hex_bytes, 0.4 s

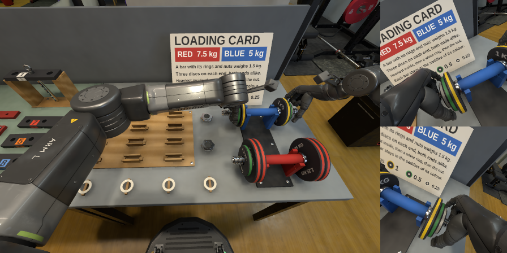R 381 430 416, -26 96 -10, -3 10 99, 58, tips 15 -3 124, 15 96 125, 7 44 74, -10 40 65, -22 39 60. L 163 430 408, 25 97 1, 3 0 -100, 58, tips 15 3 125, 15 -97 126, 6 -44 74, -10 -40 65, -22 -39 59. Base. Head -2 47. Camera 1323, 0 79 62, 100 0 0

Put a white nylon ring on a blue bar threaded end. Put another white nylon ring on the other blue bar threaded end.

7A07E55758008008006388008008008008008008008008008008008008008008007A37FF57080080080089880178F80C7FF87980C8008007CE8008017D78037F67D2800800800800800
